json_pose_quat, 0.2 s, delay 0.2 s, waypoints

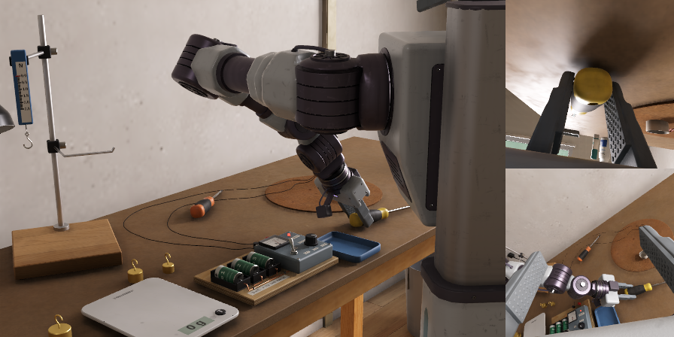R 472 -63 456, 67 66 -34, 56 -75 -35, 104. L 519 73 9, 34 -47 -82, 81 59 0, 32. Camera -985 356 573, 96 -3 -28, -4 -100 -2
{"right": {"position": [0.472, -0.063, 0.456], "rotation": [0.315, -0.804, -0.162, -0.478], "gripper": 0.104}, "left": {"position": [0.519, 0.073, 0.009], "rotation": [0.268, 0.433, 0.850, -0.137], "gripper": 0.032}}

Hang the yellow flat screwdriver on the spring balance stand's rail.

{"right": {"rotation": [0.315, -0.804, -0.163, -0.478]}, "left": {"position": [0.520, 0.074, 0.038], "rotation": [0.270, 0.434, 0.848, -0.142], "gripper": 0.000}}
